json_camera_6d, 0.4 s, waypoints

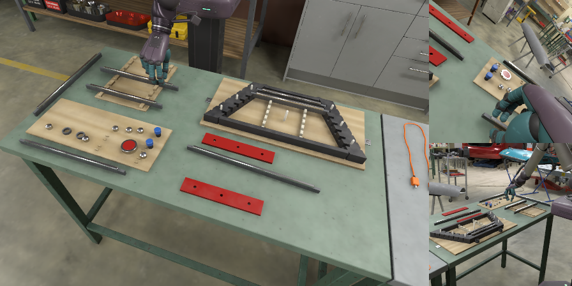R -168 -208 887, -3 64 76, -32 72 -62, 17, tips 15 31 124, 24 63 126, 6 63 125, -10 40 66, -21 39 59. Base. Camera 1525, 4 -63 -77
{"arm": {"position": [-0.168, -0.208, 0.887], "rotation": [0.945, 0.267, -0.187, -0.325, 0.717, -0.616], "gripper": 0.017, "thumb": [0.015, 0.031, 0.124], "index": [0.024, 0.063, 0.126], "middle": [0.006, 0.063, 0.125], "ring": [-0.010, 0.040, 0.066], "little": [-0.021, 0.039, 0.059]}, "base": [0.000, 0.000, 0.000]}

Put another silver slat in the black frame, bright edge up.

{"arm": {"position": [-0.301, -0.207, 0.900], "rotation": [0.945, 0.272, -0.181, -0.325, 0.718, -0.615], "gripper": 0.017, "thumb": [0.015, 0.030, 0.124], "index": [0.024, 0.062, 0.126], "middle": [0.006, 0.063, 0.125], "ring": [-0.010, 0.040, 0.066], "little": [-0.020, 0.038, 0.059]}, "base": [0.000, 0.000, 0.000]}
